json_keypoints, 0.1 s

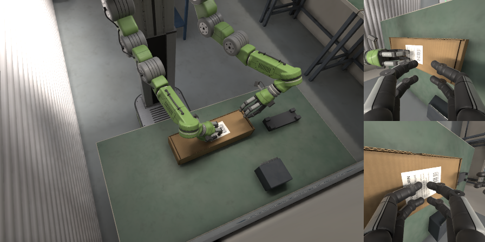R 642 67 955, -5 64 -77, -7 76 64, 8, tips 19 -11 145, 18 13 146, -18 13 146, -18 -8 144. L 626 231 1027, 3 -64 -77, -3 76 -64, 26, tips 19 21 147, 18 -21 147, -18 -21 147, -18 21 147. Base. Camera 1005 -302 1936, -43 22 -88, 37 93 4
{"right": {"points": [648.5, -9.6, 1046.7, 643.5, 56.4, 945.6, 641.5, 77.8, 963.6], "thumb": [18.6, -11.2, 145.4], "index": [18.4, 12.8, 145.8], "middle": [-18.4, 12.8, 145.7], "ring": [-18.4, -8.0, 144.1]}, "left": {"points": [622.7, 308.4, 1119.3, 625.2, 248.7, 1012.8, 626.5, 213.8, 1042.2], "thumb": [18.8, 20.7, 147.0], "index": [18.4, -20.9, 146.9], "middle": [-18.4, -20.6, 146.8], "ring": [-18.4, 20.8, 147.0]}, "base": [0.0, 0.0, 0.000]}

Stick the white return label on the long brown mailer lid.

{"right": {"points": [648.7, -22.8, 1043.7, 642.9, 41.9, 941.6, 640.9, 65.6, 961.4], "thumb": [18.6, -14.0, 146.4], "index": [18.4, 13.0, 145.7], "middle": [-18.4, 13.0, 145.7], "ring": [-18.4, -13.3, 145.8]}, "left": {"points": [623.2, 308.3, 1119.0, 625.6, 248.4, 1012.6, 627.0, 213.8, 1041.8], "thumb": [18.7, 21.2, 147.3], "index": [18.4, -20.6, 147.0], "middle": [-18.4, -21.4, 147.1], "ring": [-18.4, 20.7, 147.1]}, "base": [0.0, -0.2, 0.000]}
